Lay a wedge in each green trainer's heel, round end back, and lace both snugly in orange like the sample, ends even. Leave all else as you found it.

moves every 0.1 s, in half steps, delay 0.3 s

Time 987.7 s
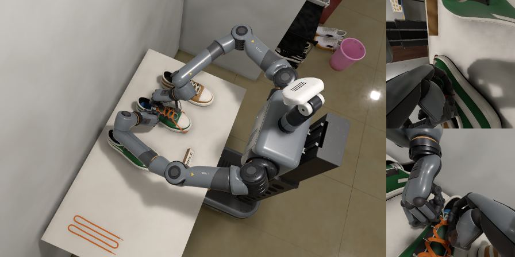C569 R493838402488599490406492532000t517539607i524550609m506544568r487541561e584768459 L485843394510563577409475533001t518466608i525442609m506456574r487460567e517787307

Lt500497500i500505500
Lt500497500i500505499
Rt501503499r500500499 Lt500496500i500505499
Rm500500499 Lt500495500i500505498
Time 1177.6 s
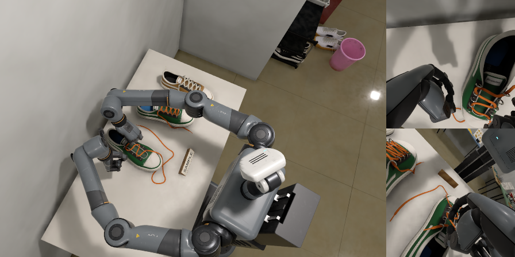C569 R463828359475595484586514450004t517532607i525561609m506544575r487540567e536772381 L459831332572569508564429531000t517461607i524450609m506456570r487460562e467769251

R501492525473500525500 L512486532524546546500
R501496513 L514494531524546546500
R499498503497500503500 L513502534526548546500
L509512535527548547500e501506485
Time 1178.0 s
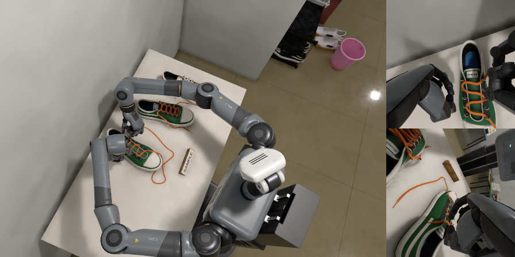C569 R462825365454581463581521445004t517532607i525561609m506544575r487540567e547777391 L461828340541591502591460487000t517461608i524450609m506456569r487459562e466764247

L509520535524544546500
L510522532523542543500
L508526525518532530500t500498499i500501499
L501534514510514513500
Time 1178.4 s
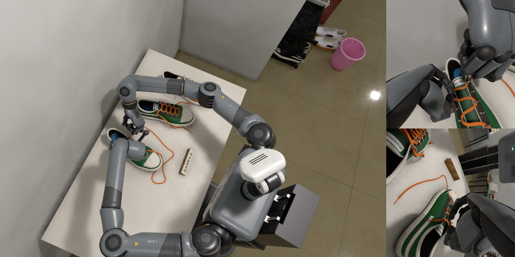C569 R462824365454580463581521445004t517532607i525561609m506544575r487540567e548778391 L462831347513599510589493455000t517461608i524450609m506456569r487459562e466764244

L494532507
L487518505t501497499i500503498
L483504507t501495498i500505497m500500498r500500498
R502500499 L482496509m500500497r500500497
